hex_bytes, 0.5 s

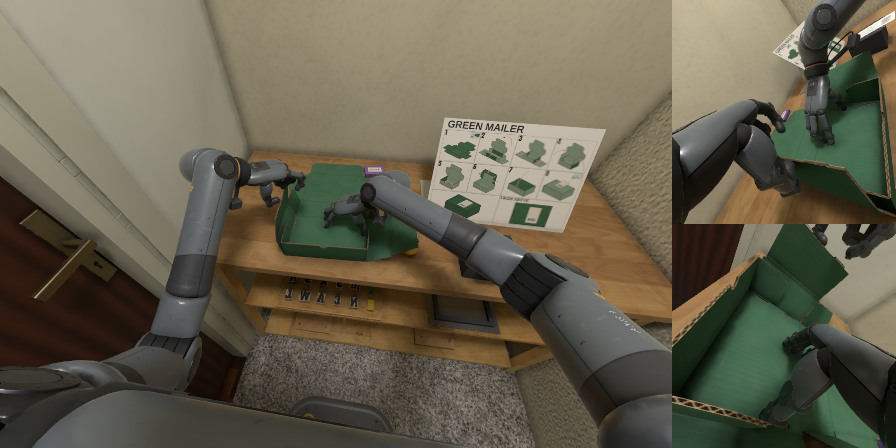R 29 599 490, -2 100 3, -94 -3 33, 96, tips 17 -11 122, 29 106 123, 6 107 125, -18 107 121. L -129 462 492, 22 95 21, -78 30 -54, 28, tips 18 -16 108, 27 -77 109, 6 -44 74, -13 -40 66. Base. Head 8 50. Camera 616, 0 77 64, 100 0 0

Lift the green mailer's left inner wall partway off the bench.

80080080080080080019C8008008008008008008008008008008008008DF6EC8597C88AF832B58800800800800800800800800800800800800800800800800800
